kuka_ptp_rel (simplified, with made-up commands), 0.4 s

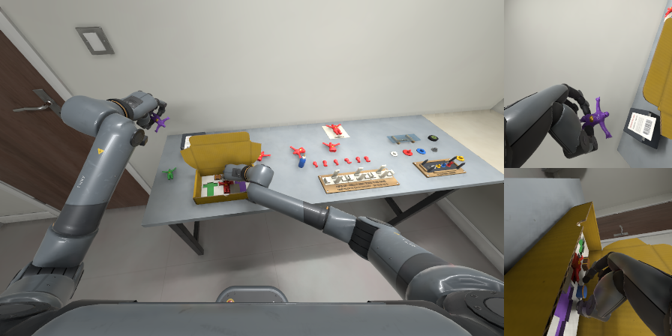R joints 34 23 -63 86 19 -25 -23, 602 89 31, 65 9 -75, 3 99 15, 21, tips 16 19 123, 26 70 125, 6 43 74, -13 40 67. L joints 13 42 0 123 25 -65 -1, 620 327 319, 53 23 -82, -82 40 -41, 9, tips 18 -27 108, 25 -62 109, 6 -44 69, -13 -41 61. Torso joints 675. Base. Head 0 50. Camera 127 0 645, 64 0 -77, 0 -100 0

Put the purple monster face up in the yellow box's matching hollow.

R: PTP_REL {A1 2.39, A2 3.12, A3 0.86, A4 6.81, A5 2.23, A6 -5.25, A7 1.44}
R: GRIP(19.3)
R: SET_thumb({thumb_x 0.1, thumb_y 2.2, thumb_z 1.3})
L: GRIP(5.8)
